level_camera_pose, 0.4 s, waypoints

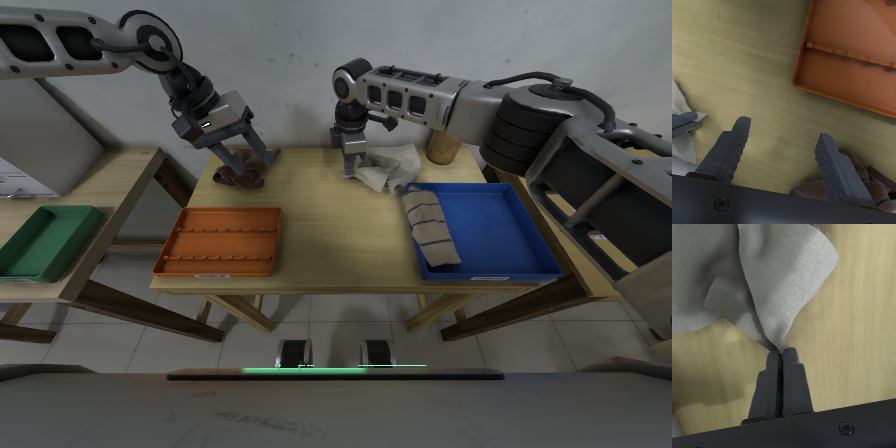R 32 403 444, 0 100 0, 17 0 -99, 2. L -169 307 353, 34 94 1, -94 34 1, 60. Base. Head 0 56. Camera 446, 0 83 56, 100 0 0
R508601361500600500517500401002 L458577338534594501406534501060 B500500500 E500500

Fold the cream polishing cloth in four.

R500600354500600500532500405000 L450575340537593500407537500060 E499499
